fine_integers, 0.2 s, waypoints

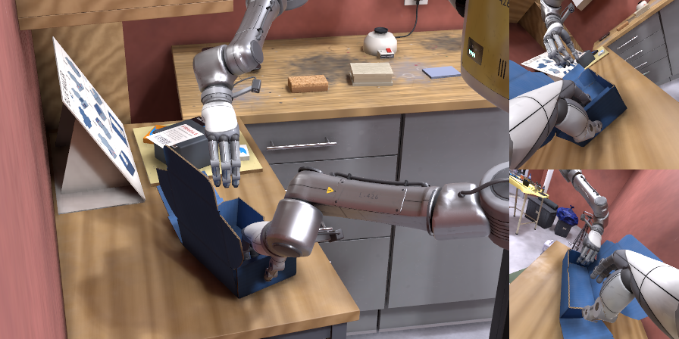R 654 -52 134, 2 21 -98, 18 96 21, 57, tips 13 14 134, 25 87 135, 6 87 135, -11 88 132. L 642 162 38, 2 -18 -98, -15 97 -18, 4, tips 17 -43 132, 24 -64 135, 6 -62 133, -12 -60 132. Base. Camera 985 1333 911, -23 -85 -47, -96 27 -1
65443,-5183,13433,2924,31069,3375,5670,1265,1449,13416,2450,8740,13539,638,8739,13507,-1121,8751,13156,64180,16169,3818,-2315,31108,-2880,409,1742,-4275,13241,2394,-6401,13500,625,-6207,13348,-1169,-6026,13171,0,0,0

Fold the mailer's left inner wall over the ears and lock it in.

64184,-4520,13420,5237,30612,3356,6181,1220,1178,13415,2450,8880,13538,638,9006,13507,-1121,9079,13155,64554,16952,3732,-1423,31186,-2622,0,2146,-5692,12728,2269,-5242,13086,583,-5566,13055,-1163,-5864,13114,2,7,0
